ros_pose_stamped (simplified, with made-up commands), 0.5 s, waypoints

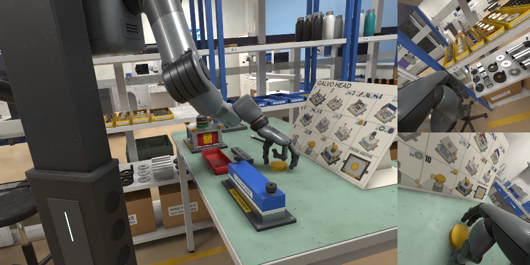R 236 -523 23, -1 0 -100, -24 -97 0, 69, tips 17 4 124, 27 89 125, 6 90 124, -13 40 67. L 301 375 88, 0 -1 -100, -71 -70 1, 12, tips 16 -32 123, 25 -61 124, 6 -61 125, -13 -40 67. Base. Camera -589 -522 377, 91 31 -28, 30 -95 -8
right_pose: {position: {x: 0.2363, y: -0.5231, z: 0.0233}, orientation: {x: -0.993, y: 0.122, z: 0.005, w: 0.000}}
right_gripper: {position: 0.0691}
right_thumb: {thumb_x: 0.0172, thumb_y: 0.0040, thumb_z: 0.1236}
right_index: {index_x: 0.0274, index_y: 0.0893, index_z: 0.1248}
right_middle: {middle_x: 0.0056, middle_y: 0.0898, middle_z: 0.1243}
right_ring: {ring_x: -0.0131, ring_y: 0.0402, ring_z: 0.0668}
left_pose: {position: {x: 0.3010, y: 0.3750, z: 0.0882}, orientation: {x: 0.922, y: -0.386, z: 0.003, w: 0.006}}
left_gripper: {position: 0.0124}
left_thumb: {thumb_x: 0.0164, thumb_y: -0.0322, thumb_z: 0.1232}
left_index: {index_x: 0.0248, index_y: -0.0611, index_z: 0.1242}
left_middle: {middle_x: 0.0056, middle_y: -0.0610, middle_z: 0.1245}
left_ring: {ring_x: -0.0131, ring_y: -0.0398, ring_z: 0.0665}
base: {forward: 0.0000, left: 0.0000, turn_left: 0.000}

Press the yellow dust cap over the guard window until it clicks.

right_pose: {position: {x: 0.2364, y: -0.5232, z: 0.0182}, orientation: {x: -0.993, y: 0.122, z: 0.000, w: -0.004}}
right_gripper: {position: 0.0588}
right_thumb: {thumb_x: 0.0172, thumb_y: 0.0100, thumb_z: 0.1236}
right_index: {index_x: 0.0275, index_y: 0.0853, index_z: 0.1248}
right_middle: {middle_x: 0.0056, middle_y: 0.0847, middle_z: 0.1243}
right_ring: {ring_x: -0.0132, ring_y: 0.0405, ring_z: 0.0660}
left_pose: {position: {x: 0.3007, y: 0.3751, z: 0.0882}, orientation: {x: 0.922, y: -0.386, z: 0.003, w: 0.006}}
left_thumb: {thumb_x: 0.0164, thumb_y: -0.0323, thumb_z: 0.1232}
left_index: {index_x: 0.0246, index_y: -0.0612, index_z: 0.1241}
left_middle: {middle_x: 0.0056, middle_y: -0.0611, middle_z: 0.1245}
left_ring: {ring_x: -0.0132, ring_y: -0.0398, ring_z: 0.0666}
